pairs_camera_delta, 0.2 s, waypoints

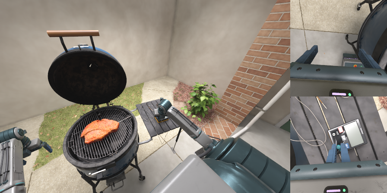R 118 171 799, -4 53 85, 100 -5 7, 10. L -650 363 586, 0 82 58, 83 -33 46, 110. Camera 656, 0 -81 -58

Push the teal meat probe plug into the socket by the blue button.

R: position x=+0 y=-2 z=-1 rotation rx=+0.0 ry=+0.1 rz=+0.0 grip=+14 | L: position x=+0 y=+0 z=+0 rotation rx=+0.1 ry=+0.0 rz=+0.0
